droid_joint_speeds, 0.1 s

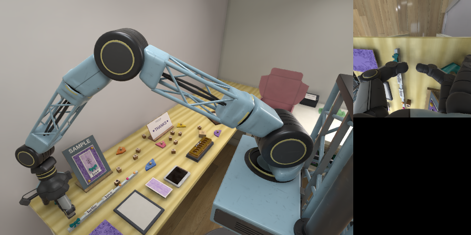R joints -23 59 5 82 5 51 32, 688 352 37, -24 4 -97, 95 -17 -25, 17, tips 0 -21 158, 30 125 157, 0 19 160, -30 127 155. Torso joints 551. Camera 113 572 765, 39 -76 -52, -88 -47 3

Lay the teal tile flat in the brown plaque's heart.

[-0.02, -0.05, 0.05, 0.12, 0.05, -0.01, 0.02, 0.89, 0.000, 0.000, 0.000, 0.000, 0.000, 0.000, 0.000, 0.000, 0.000, 0.000, 0.000, 0.000, -0.001]
